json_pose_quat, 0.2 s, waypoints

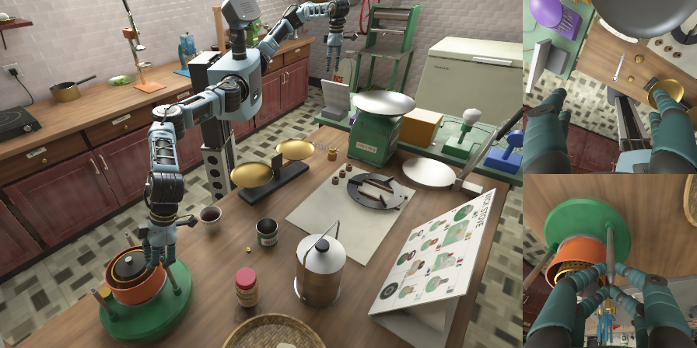R 58 -829 217, -24 -29 -93, 74 -67 2, 6, tips 19 -10 131, 19 12 131, -19 5 130, -19 -5 130. L 435 183 418, 0 0 -100, 0 -100 0, 112, tips 19 66 131, 19 -66 131, -19 -66 131, -19 66 131. Base. Camera 449 -1170 815, -22 76 -61, 97 24 -5
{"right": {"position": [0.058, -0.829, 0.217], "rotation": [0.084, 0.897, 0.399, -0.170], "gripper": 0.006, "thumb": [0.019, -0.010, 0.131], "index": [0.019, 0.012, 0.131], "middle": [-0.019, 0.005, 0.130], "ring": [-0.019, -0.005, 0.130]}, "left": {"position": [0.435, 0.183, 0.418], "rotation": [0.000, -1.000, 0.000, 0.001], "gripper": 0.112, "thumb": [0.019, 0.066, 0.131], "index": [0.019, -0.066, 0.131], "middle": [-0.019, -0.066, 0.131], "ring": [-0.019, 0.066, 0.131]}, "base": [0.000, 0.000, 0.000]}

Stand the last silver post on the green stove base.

{"right": {"position": [0.058, -0.829, 0.211], "rotation": [0.085, 0.897, 0.399, -0.170], "gripper": 0.000, "thumb": [0.019, 0.007, 0.123], "index": [0.019, -0.014, 0.118], "middle": [-0.019, -0.015, 0.118], "ring": [-0.019, 0.015, 0.117]}}
